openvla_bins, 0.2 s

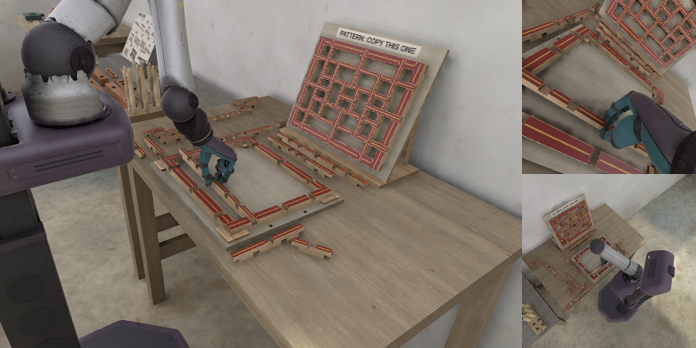R -118 15 1004, -15 89 42, 83 -12 55, 9, tips 16 31 125, 23 55 126, 7 56 125, -10 43 56, -22 42 50. Base. Camera 1377, 3 -86 -50

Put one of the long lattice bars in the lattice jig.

127 130 128 140 136 115 1 128 128 128 128 128 128 128 128 128 128 128 128 128 128 128 128 128 128
